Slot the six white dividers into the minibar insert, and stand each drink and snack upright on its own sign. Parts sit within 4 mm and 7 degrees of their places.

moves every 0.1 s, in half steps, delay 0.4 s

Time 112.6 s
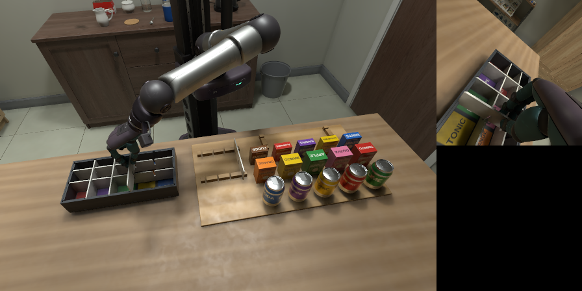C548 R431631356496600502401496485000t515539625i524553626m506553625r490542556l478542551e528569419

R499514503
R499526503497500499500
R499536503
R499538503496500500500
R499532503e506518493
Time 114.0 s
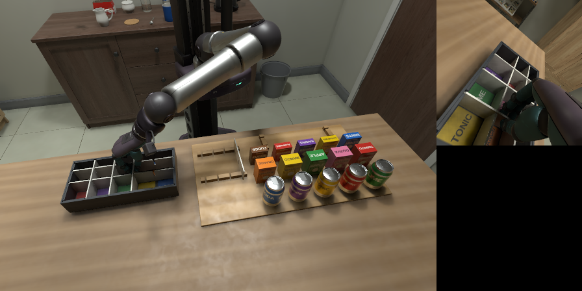C548 R431640356496600499401496485000t515539625i524553626m506553625r490543556l478542551e529573417

R501456502t500496500i500504500m500504500
R505424502t500491499i501510499m500510499r500499502l500499501
R517404506t500493500i500510500r500500504l501497503
R562418514t500496500i500506500m500505500r500499504l500499504
R608450523501500497500i499502500l500499503e571488564
R643480529501498497500r500497504l500501504e591504578
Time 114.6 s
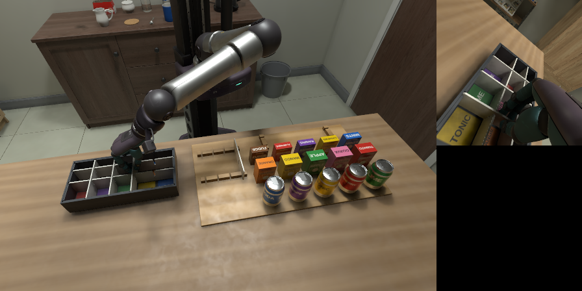C548 R431637356496600499401496485004t515536625i524555626m506555626r490543556l478542551e529571418

R653492532501498497500r500498504l501499504e592510584
R653498534501498497500r500499505l501499504e585514589
R652500534r500500502e576516588
R653500532501498497500r500500502e568518589
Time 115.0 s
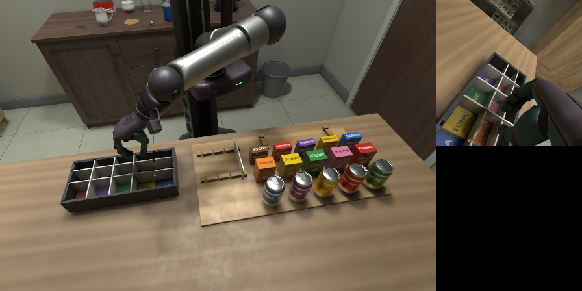C548 R441624358496600499401496485019t515530624i524563626m506564625r490542560l478540555e534566426

R653500532502498495500e560520586
R652504530
R648510531
R634528528501498497500
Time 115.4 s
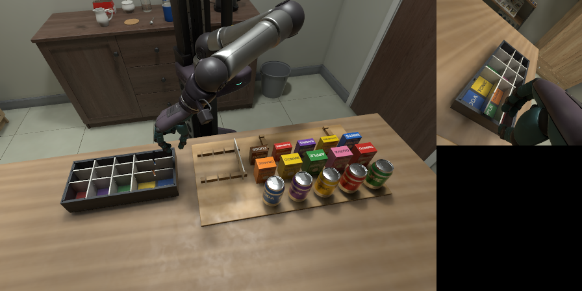C548 R468623363497600499401497484019t515530624i524564625m506563625r490540565l479539559e550568441

R613546524
R572554514
R537550507
R512532502
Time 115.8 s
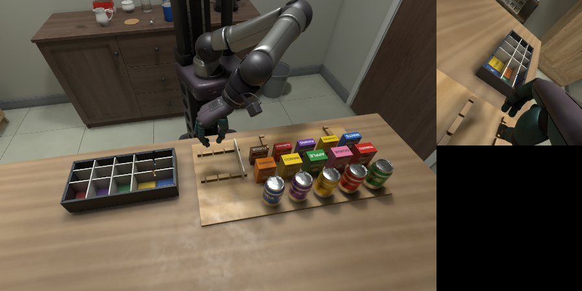C548 R495623368499600499401499483019t515530624i524564625m506563625r490540566l479539559e560572456

R501516502
hold
hold
hold
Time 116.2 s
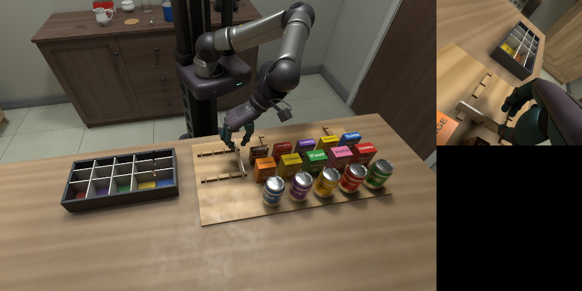C548 R511632371499600500402499483019t515530624i524564625m506563625r490540566l479539559e565577463

hold
hold
hold
R496500500
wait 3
R495514504t500505500i500495500m500495500e504512499
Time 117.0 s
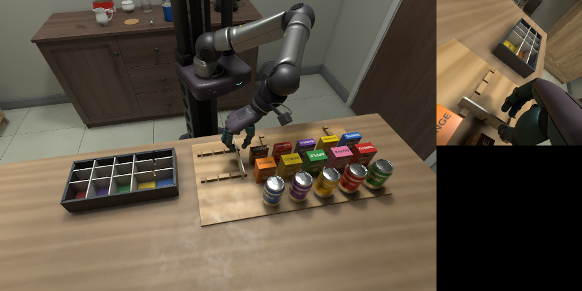C548 R511634371500600500402500483019t515530624i524564625m506563625r490540566l479539559e565578463

R494530507e506518500
R496536506t500505500i500495500m500495500e508522499
R498530505t500505500i500494500m500495500
R499518503t500505500i500495500m500495500
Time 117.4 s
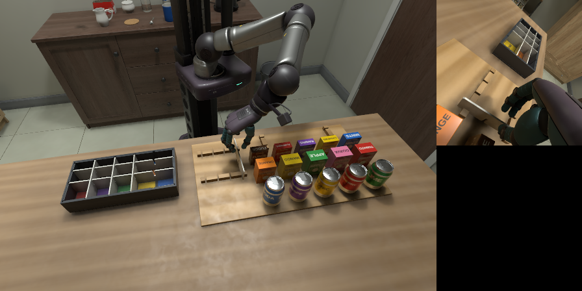C548 R511634371500600500402500483018t515530624i524563625m506563625r490540566l479539559e565578463

Rt500505500i500494500m500495500
Rt500505500i500495500m500495500
Rt501503499i500498499m500499499r500500499
Rt501508497i499497498m500498498r500501498l500500498
